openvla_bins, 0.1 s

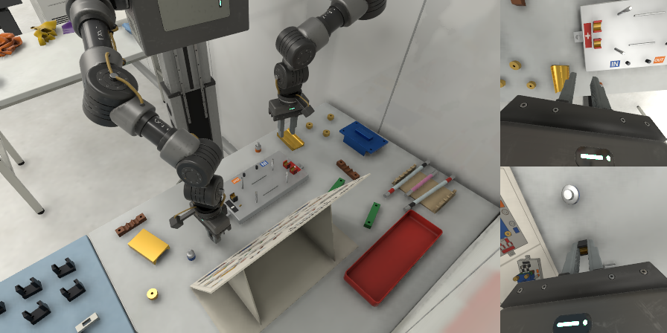R -99 191 884, 3 68 73, -67 -53 52, 16. L 117 -112 1022, 3 68 73, -94 26 -21, 28. Base. Camera 797, -2 -68 -73

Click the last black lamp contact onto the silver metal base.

130 121 126 128 119 118 0 128 128 128 128 128 128 64 128 128 128
